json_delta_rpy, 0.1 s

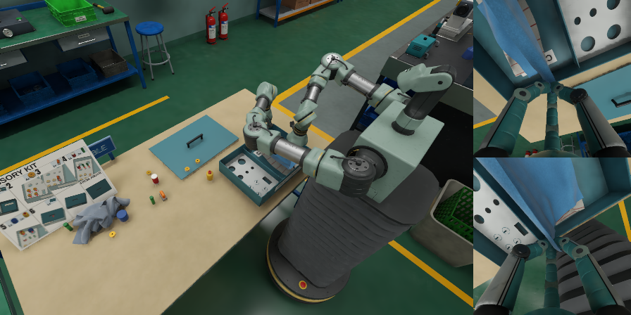R 341 23 181, 0 0 -100, -91 -41 0, 0, tips 0 -8 148, 9 5 150, -5 1 147. L 555 18 183, 0 0 -100, -7 100 0, 0, tips 0 4 148, 5 -6 147, -10 -5 148. Base. Camera 18 794 1062, 42 -48 -77, -70 -71 5

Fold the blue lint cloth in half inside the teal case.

{"right": {"position": {"x": -0.6, "y": 3.0, "z": -2.9}, "grip": 0.05}, "left": {"position": {"x": -0.6, "y": 3.5, "z": -3.4}, "grip": 0.03}}
